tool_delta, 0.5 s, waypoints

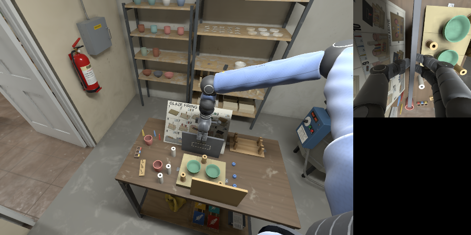R 150 736 602, 1 100 -1, -26 0 -97, 5, tips 0 -14 176, 15 13 178, -15 13 178. Base. Camera 903, 0 69 73, 100 0 0

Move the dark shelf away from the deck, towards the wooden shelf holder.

R535499457500500492495t500525487i500480491m500480491 B500500500
